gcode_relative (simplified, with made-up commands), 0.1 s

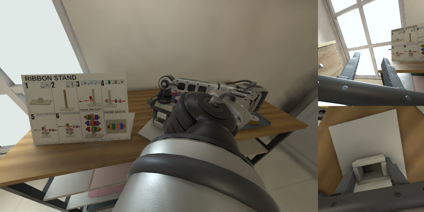R 188 -446 28, 6 25 -97, 98 -21 1, 57. L 374 248 242, 76 -64 14, -52 -72 -45, 46. Base. Head -71 37. Camera 69 -84 423, 26 -76 -60, -94 -33 0

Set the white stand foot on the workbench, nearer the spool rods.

T1 G91 G1 X0.4 Y0.4 Z-3.1 A0.0 B-0.2 C0.0 S77.7
